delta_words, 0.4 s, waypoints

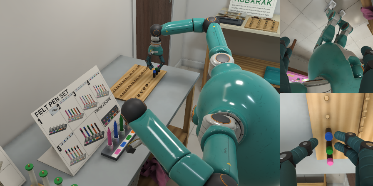R 91 805 1468, 0 100 0, -90 0 43, 30, tips 0 -24 145, 12 23 147, -12 23 147. L 74 677 630, 39 91 14, -36 1 93, 126, tips 0 75 145, 12 -74 147, -12 -74 147. Base. Camera 888, 0 56 83, 100 0 0

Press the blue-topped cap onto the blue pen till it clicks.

R left 1 down 19 away 2 tipaway 0 close 1t500500500i500501500m500500500 L left 1 away 1 B500500500
